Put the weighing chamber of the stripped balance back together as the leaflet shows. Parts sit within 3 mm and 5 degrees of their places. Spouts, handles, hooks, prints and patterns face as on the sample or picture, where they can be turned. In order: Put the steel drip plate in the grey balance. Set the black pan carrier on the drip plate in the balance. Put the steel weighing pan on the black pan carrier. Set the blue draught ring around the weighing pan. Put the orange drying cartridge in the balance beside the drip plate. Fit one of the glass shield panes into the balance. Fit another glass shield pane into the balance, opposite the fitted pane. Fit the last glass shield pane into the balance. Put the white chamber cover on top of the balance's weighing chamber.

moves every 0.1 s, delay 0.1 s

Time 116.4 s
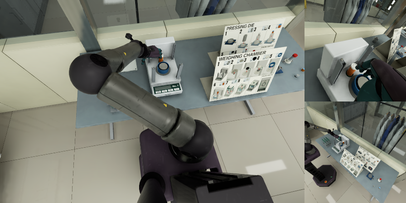C565 R498671404493598520579494561096t515488623i521605624m504606625r487600623l472600605e464575302

R499491498t500516501i500488501m500487500r500491499l501492504
R495483494m500487500r500490499
R484481484t500513500i500493499m500487500r500489500l500490501
R473483474500499500500t500512500i500493499m500488500r500488500
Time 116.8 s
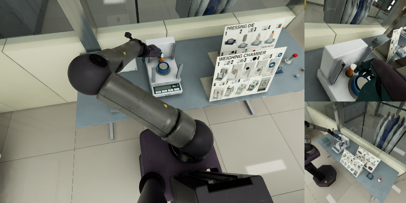C565 R497668403493598520579494561075t515503624i521593626m504593625r488593621l473593608e464574301

R467489468500495500500t500514500i500490499m500488500r500488500l500487501
R466494468499489499500t500513500i500489500m500488500r500488500l500489500
R472498472499484498500t500510500i500488500m500488500r500488500l500488500
R477499477498480497500t500509500i500488500m500488500r500488500l500490500
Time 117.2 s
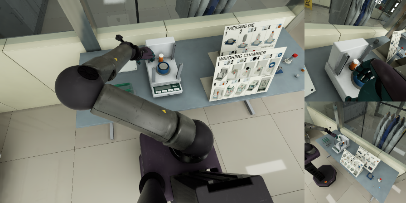C565 R486664394492598519574494566048t515517624i521582625m504578625r488578622l473576609e462571290

R481500481498477496500t500509500i500488500m500488500r500489500l500495500
R483499484498476496500t500508500i500489500m500495500r500495500l500497500
R485499485499476496500t500503500i500495500m500496500r500496500
R486499486499476496500t500499500i500499500m500499500
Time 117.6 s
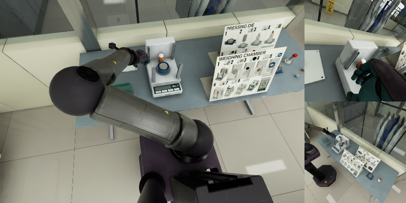C565 R480664388492599515556492583025t515527624i521567625m504567625r488567622l472568609e464565285

R486499486499475496500t500504499i500498500m500497500
R486499486498475497500t500500499i500499500m499500500
R486499486498476497500t500505499i500497499m500499499
R487499486498476497500t500498500i500499500m500501500
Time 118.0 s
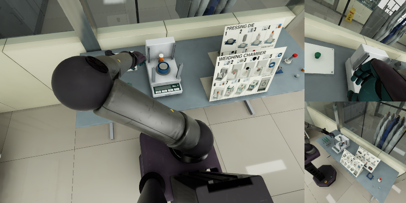C565 R475665383493599511531492595022t515528624i521566625m504565625r488565622l472568609e470558285

R486499486499476496500t500503500i500498500m500499500
R486499486499476496500t500506499i500496500m500498500
R485499486499476496500t501510498i500495499m500497500
R485499485498476497500t500498501i500502500m500501500
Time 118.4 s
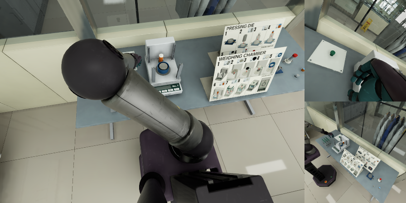C565 R470665379495600508505493600015t515533623i521562625m504564625r488565622l472568609e477551287

R484499484498476497500
R481499482498476497500i500504501
R474499476499480497500
R467500469499485498500
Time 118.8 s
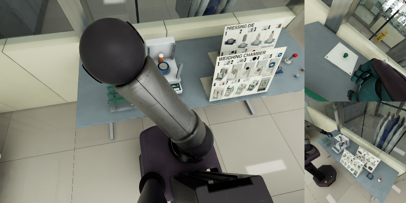C565 R464665374497600505478495598020t515530624i521565625m504565625r488565622l472567609e486546291

R463505464500491499500
R465511465
R475518475500498500500
R487520486
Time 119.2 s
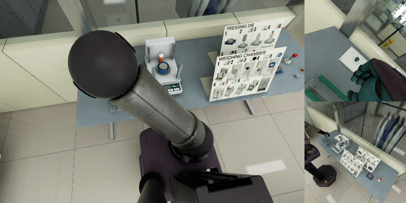C565 R453667364499600504468496595021t515529624i521565626m504565625r488565622l472567609e483546285

R496515494
hold
R501503498
R501501499
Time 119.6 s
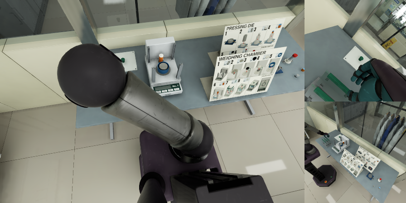C565 R451672361499600504468496595021t515529624i521565626m504565625r488565622l472567609e478550283

hold
hold
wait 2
R500506499
R500514500
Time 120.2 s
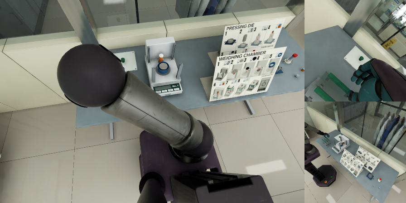C565 R451672361498600504468496595021t515529624i521565626m504565625r488565622l472567609e477551283

R500521500
R500524500
R501521499
R501516499
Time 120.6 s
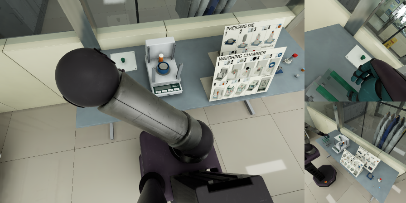C565 R451677361499600504468496595021t515529624i521565626m504565625r488565622l472567609e474555285

R501510499
hold
hold
hold
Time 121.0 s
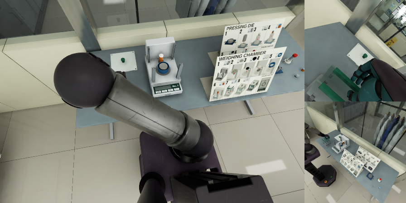C565 R451682361498600504468496595021t515529624i521565626m504565625r488565622l472567609e471558286

hold
Rt500506500i500494500m500496500r500495500l500495500
hold
Ri500494500m500496501r500495500l500495500
Rt500505500i500494500m500496501r500494500l500494500
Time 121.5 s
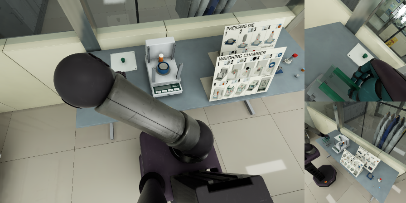C565 R450682361498600504468496595012t515534625i521560626m504562625r488561622l472563609e470558286

Rt500504500i500494500m500495500r500495500l500495500
Rt500501500i500498500m500494500r500494500l500494500
Rt500500499i500499499m500494499r500494500l500494500
Rm500494500
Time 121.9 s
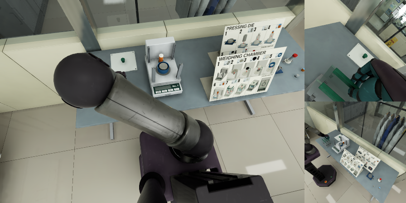C565 R450682361498600504468496595007t515535625i521557626m504556626r488555622l472557609e470558286

Rt500506498i500494498m500499499r500495500l501495500
Rt501515496i499491498m500499499
Rt502521493i499489497m500498498r500497499
Rt502522492i499489496r501497498
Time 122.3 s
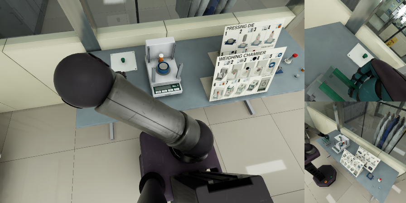C565 R450682361498600504468496595005t515535625i521556626m504554625r487551623l473551610e470558286

Ri499488495m501496498r501496498
Rt501520493r501495498
Rr501496498
hold
hold
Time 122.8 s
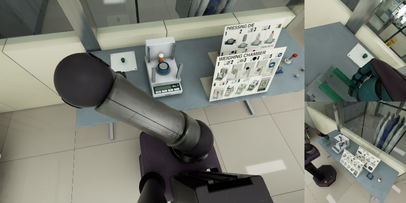C565 R450682361498600504468496595004t516536625i520556626m505554625r488551622l473551609e470558286

R501490499
R501481499
R501470500
R502463500
R504451501
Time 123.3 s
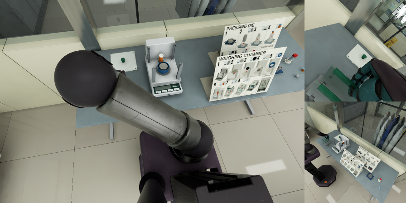C565 R451678361498600504468496595004t516536625i520556626m505554625r488551622l473551609e473555285

R506441502
R511433505
R517431508500502500500
R522438511500508499500
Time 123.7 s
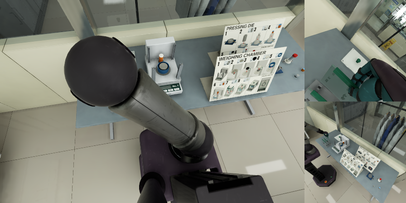C565 R452661362498600504468496595004t516536625i520556626m505554625r488551622l473551609e486544281

R524448512499516499500e524485480
R524459512499522499500e509494479
R524466513499525499500e499499482
R525472513499526498500i500486495m500497499
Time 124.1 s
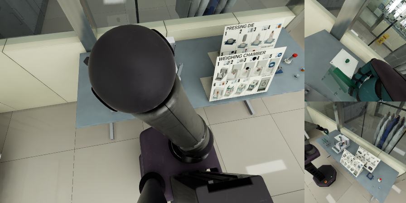C565 R458644366500600503481497598004t516536625i520556626m505554625r488551622l473551609e496537275

R525476513499526498500
R525480513499526498500
R525482513500525499500
R525484513500526499500
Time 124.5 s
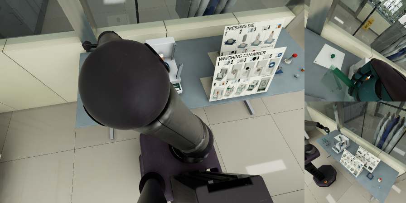C565 R466636370502600502509498600004t516536625i521556626m504554625r488551622l473551609e493539271

R525486513500526499500
R525488513499526498500
R526490514499525498500
R526491514499526498500
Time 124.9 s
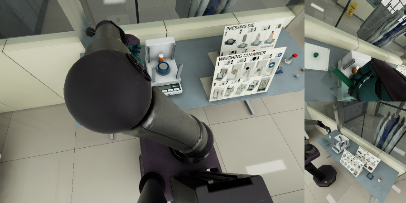C565 R474632375504600501537498593004t516536625i521556626m504554625r488551622l473551609e488542271

R527492514499526499500
R527492514499526499500
R528492514499525499500
R529492514499525498500
